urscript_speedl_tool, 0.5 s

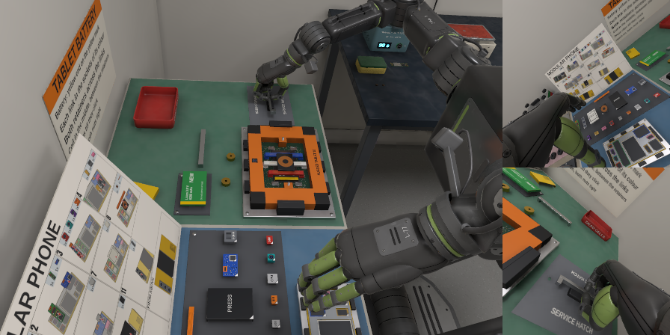R 95 703 934, 0 100 -1, -100 0 -3, 0, tips 18 37 106, 19 53 107, 7 43 66, -10 41 59, -20 38 54. L 160 462 246, 0 100 0, 100 0 3, 96, tips 15 12 123, 21 -106 124, 4 -106 125, -13 -107 122, -28 -104 102. Base. Camera 710, 5 73 69, 100 -7 0

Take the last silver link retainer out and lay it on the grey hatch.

speedl(in_tool([0.002, 0.001, -0.001, 0.00, 0.00, 0.00]), a=5) # right
rq_move(255) # right
set_thumb([-0.001, -0.003, 0.001]) # right
set_index([-0.001, 0.003, 0.002]) # right
set_middle([0.000, 0.000, 0.000]) # right
set_ring([0.000, 0.000, 0.000]) # right
set_little([0.000, 0.000, 0.000]) # right
speedl(in_tool([0.000, 0.000, 0.000, 0.00, 0.00, 0.00]), a=5) # left
rq_move(0) # left
set_thumb([0.000, 0.000, 0.000]) # left
set_index([0.000, 0.000, 0.000]) # left
set_middle([0.000, 0.000, 0.000]) # left
set_ring([0.000, 0.000, 0.000]) # left
set_little([0.000, 0.000, 0.000]) # left
set_base([0.000, 0.000, 0.000])
